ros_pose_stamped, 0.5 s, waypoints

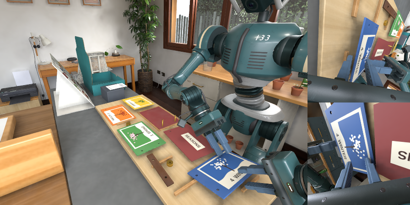R 401 156 56, 0 76 -64, 1 -64 -76, 30. L 446 261 64, 1 -77 -64, 0 -64 77, 30. Base. Camera 809 381 423, -49 -76 -43, -84 55 -1
right_pose: {position: {x: 0.4007, y: 0.1562, z: 0.0560}, orientation: {x: -0.907, y: -0.002, z: -0.004, w: 0.422}}
right_gripper: {position: 0.0298}
left_pose: {position: {x: 0.4462, y: 0.2605, z: 0.0640}, orientation: {x: 0.906, y: 0.003, z: 0.005, w: 0.422}}
left_gripper: {position: 0.0304}
base: {forward: 0.0000, left: 0.0000, turn_left: 0.000}

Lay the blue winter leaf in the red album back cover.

right_pose: {position: {x: 0.4008, y: 0.1562, z: 0.0558}, orientation: {x: -0.906, y: -0.002, z: -0.006, w: 0.422}}
left_pose: {position: {x: 0.4465, y: 0.2409, z: 0.0540}, orientation: {x: 0.907, y: 0.007, z: 0.007, w: 0.421}}
base: {forward: -0.0001, left: -0.0002, turn_left: 0.000}
